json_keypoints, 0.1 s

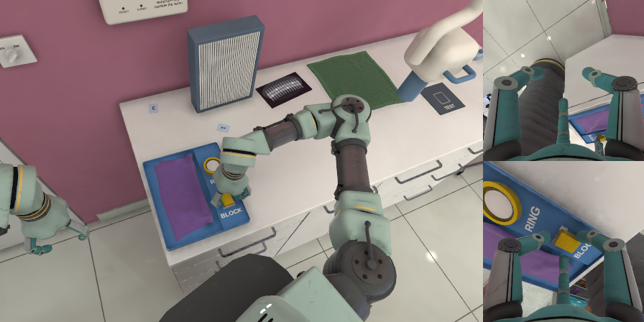R 392 -209 44, 6 4 -100, -96 28 -4, 48, tips 0 -32 146, 28 16 147, -27 16 147. L 514 186 110, 0 4 -100, 97 -24 -1, 68, tips 0 42 146, 36 -21 147, -37 -21 147. Base. Camera 123 50 854, 35 -38 -85, -62 -78 10
{"right": {"points": [385.5, -213.5, 163.7, 424.7, -218.2, 45.5, 359.6, -199.6, 42.6], "thumb": [0.0, -31.8, 146.2], "index": [27.5, 16.5, 146.6], "middle": [-27.3, 16.5, 146.8]}, "left": {"points": [514.6, 181.2, 229.7, 556.8, 175.2, 109.2, 471.5, 196.2, 110.3], "thumb": [0.0, 41.7, 146.4], "index": [36.2, -21.0, 146.7], "middle": [-36.6, -21.1, 147.0]}, "base": [0.0, 0.0, 0.000]}

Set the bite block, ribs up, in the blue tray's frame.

{"right": {"points": [385.5, -213.8, 221.5, 424.4, -218.7, 103.1, 359.3, -200.0, 100.3], "thumb": [0.0, -31.9, 146.1], "index": [28.0, 16.6, 146.6], "middle": [-26.6, 16.5, 146.8]}, "left": {"points": [514.3, 181.4, 229.9, 556.6, 175.4, 109.4, 471.0, 196.4, 110.5], "thumb": [0.0, 41.9, 146.4], "index": [36.4, -21.2, 146.8], "middle": [-36.2, -21.0, 146.9]}, "base": [0.0, 0.1, 0.000]}
